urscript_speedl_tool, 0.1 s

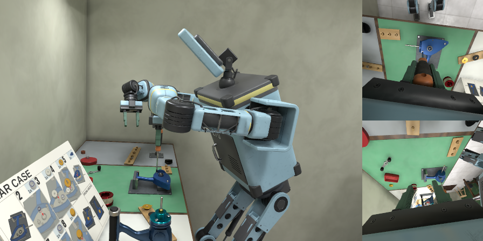R -229 310 1380, 15 83 -54, 96 1 28, 48. L -76 338 1189, 1 100 0, -3 0 -100, 32. Base. Camera 540, 1 19 98, 100 -7 0

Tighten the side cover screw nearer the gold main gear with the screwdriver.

speedl(in_tool([0.000, 0.000, 0.000, 0.00, 0.00, 0.00]), a=5) # right
rq_move(143) # right
speedl(in_tool([0.002, 0.006, 0.000, 0.02, 0.00, 2.07]), a=5) # left
rq_move(255) # left
set_base([0.000, 0.000, 0.00])
